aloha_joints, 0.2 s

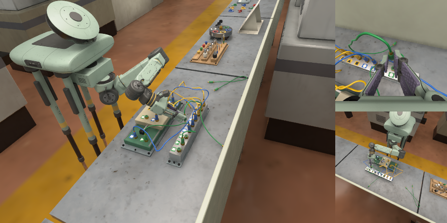R joints -43 115 71 122 110 102 -95, 734 -95 201, 74 27 -62, 31 -95 -5, 13. Torso joints 595. Base. Camera 1083 -825 893, -39 67 -63, 90 43 -9
[-0.745, 2.014, 1.242, 2.128, 1.919, 1.776, -1.650, 0.11, 0.595, 0.000, 0.000, 0.000]

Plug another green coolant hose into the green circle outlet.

[-0.799, 2.017, 1.186, 2.174, 1.887, 1.793, -1.645, 0.00, 0.594, 0.000, 0.000, 0.000]
